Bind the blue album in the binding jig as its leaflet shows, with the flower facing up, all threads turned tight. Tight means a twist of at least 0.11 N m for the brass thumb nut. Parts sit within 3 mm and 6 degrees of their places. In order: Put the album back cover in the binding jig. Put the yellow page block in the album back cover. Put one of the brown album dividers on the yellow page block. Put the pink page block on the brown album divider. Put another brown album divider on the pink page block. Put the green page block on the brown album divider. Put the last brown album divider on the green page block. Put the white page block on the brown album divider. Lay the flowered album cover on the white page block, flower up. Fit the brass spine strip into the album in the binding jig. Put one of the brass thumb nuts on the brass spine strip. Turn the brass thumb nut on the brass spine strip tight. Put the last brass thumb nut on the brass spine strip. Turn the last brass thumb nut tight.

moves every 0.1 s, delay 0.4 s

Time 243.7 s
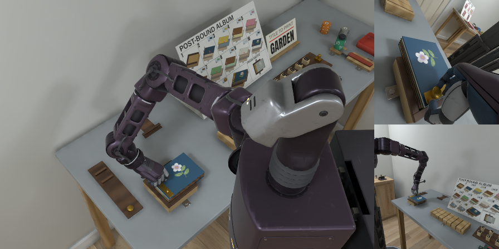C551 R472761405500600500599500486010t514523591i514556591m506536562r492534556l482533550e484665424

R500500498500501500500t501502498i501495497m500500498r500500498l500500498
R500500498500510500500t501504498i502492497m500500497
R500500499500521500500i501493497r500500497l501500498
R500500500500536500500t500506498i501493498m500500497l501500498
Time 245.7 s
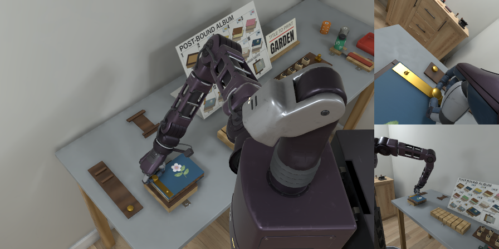C551 R471762406500600500420500440007t514525590i515552591m506537553r492535548l482535543e521663440

R501500498500518500500
R500500498500532500500e506507499
R501500498501546500500
R501500498501549501500
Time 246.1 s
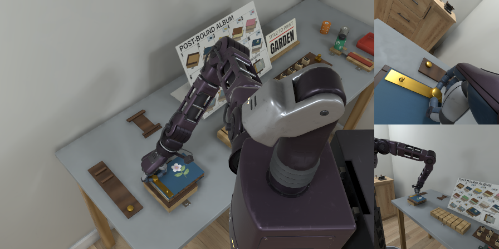C551 R471762406501600499409500459007t514525590i515552591m506537553r492535548l482535543e526665440

R501500498500540500500t501504498i501495498r500501499
R501500498500523500500t500501499i500498499r500501500
R500500498501506500500t500499500i500501500r500499500
R500500498501489500500t500496500i500503500r500499500
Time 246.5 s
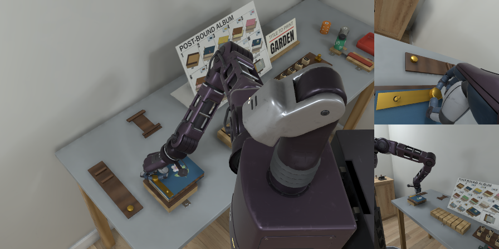C551 R472762407500600500401500514007t514525590i515552591m506537553r492535548l482535543e528671439

R499499498500475500500t500494501i500505500
R498499499500461500500t500494500i499506500m500499504r500499503l500499503
R499499499500453500500t500498500m500500505
R500499499500461500500m500500506r499501505l500498505
